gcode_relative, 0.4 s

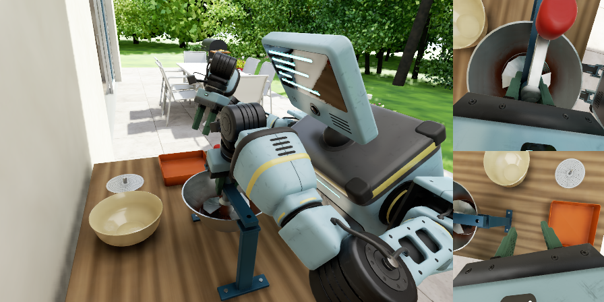R 461 -268 248, 39 15 -91, 32 -95 -2, 50. L 464 -8 187, 0 -34 -94, -100 0 0, 28. Base. Camera 660 491 544, -32 -84 -43, -94 34 4

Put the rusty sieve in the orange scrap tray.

T2 G91 G1 X-0.5 Y0.5 Z45.9 A-0.1 B0.3 C0.0 S0.0
